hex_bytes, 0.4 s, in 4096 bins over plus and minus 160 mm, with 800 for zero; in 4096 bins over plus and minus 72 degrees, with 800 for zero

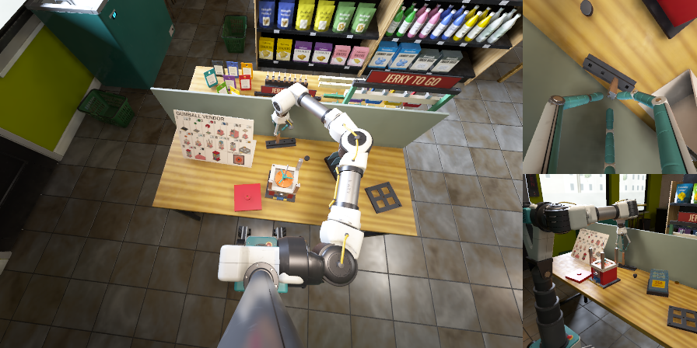R 98 961 647, 2 98 17, -99 4 -11, 31, tips 0 -22 199, 19 11 199, -19 11 200. Base. Camera 1126, 0 93 36, 100 0 0

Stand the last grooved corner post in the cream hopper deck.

86881CA3F800800800D28800800800800800800800800800800800800
